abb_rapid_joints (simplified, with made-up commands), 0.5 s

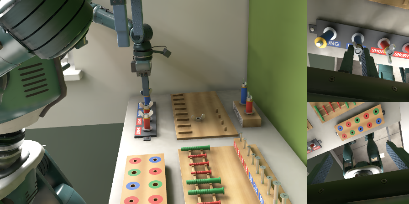R joints 113 20 -68 97 -62 115 -92, 349 -50 1229, 0 0 -100, 0 -100 0, 110. L joints 45 110 -60 131 93 -71 -148, 260 428 943, 0 0 -100, 14 -99 0, 17. Torso joints 401. Base. Camera 512 -681 1333, -19 92 -36, 98 18 -7
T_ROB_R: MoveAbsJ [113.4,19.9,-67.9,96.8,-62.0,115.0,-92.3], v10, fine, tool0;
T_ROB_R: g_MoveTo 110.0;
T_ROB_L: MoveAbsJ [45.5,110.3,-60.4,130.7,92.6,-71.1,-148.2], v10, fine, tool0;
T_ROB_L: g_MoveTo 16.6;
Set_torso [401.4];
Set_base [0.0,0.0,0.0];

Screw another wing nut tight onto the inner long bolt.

T_ROB_R: MoveAbsJ [113.4,19.8,-67.9,96.7,-61.9,115.1,-92.3], v10, fine, tool0;
T_ROB_L: MoveAbsJ [45.9,110.2,-60.5,130.7,92.7,-71.3,-154.5], v10, fine, tool0;
T_ROB_L: g_MoveTo 0.4;
